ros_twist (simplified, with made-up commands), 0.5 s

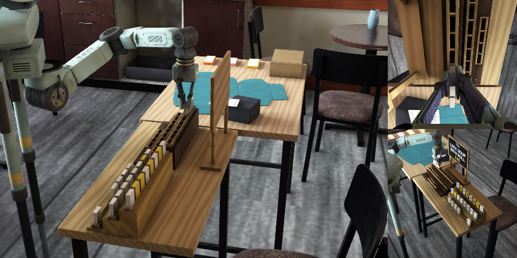R 715 -31 143, 0 0 -100, -91 41 0, 11. Base. Camera 438 -1716 852, 16 89 -43, 98 -18 0

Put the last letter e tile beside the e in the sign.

twist: {linear: {x: 0.000, y: 0.000, z: -0.029}, angular: {x: 0.00, y: 0.00, z: 0.00}}
gripper: {position: 0.009}
cmd_vel: {linear: {x: 0.000, y: 0.000}, angular: {z: 0.000}}
